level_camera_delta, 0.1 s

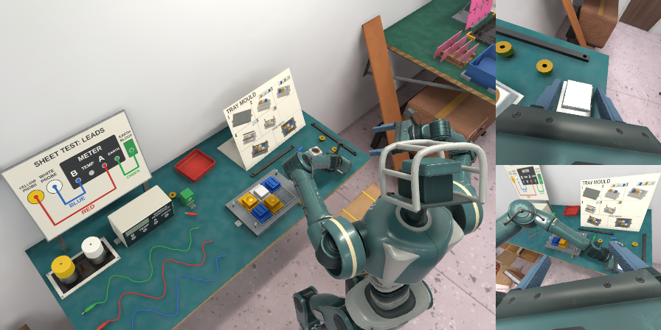R 492 990 945, -80 54 25, 31 1 95, 110. L 490 1333 1140, 52 63 57, 75 -1 -67, 64. Base. Camera 1362, 3 77 64, 100 -4 0

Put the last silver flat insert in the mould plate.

R500500500 L500500500500501500460
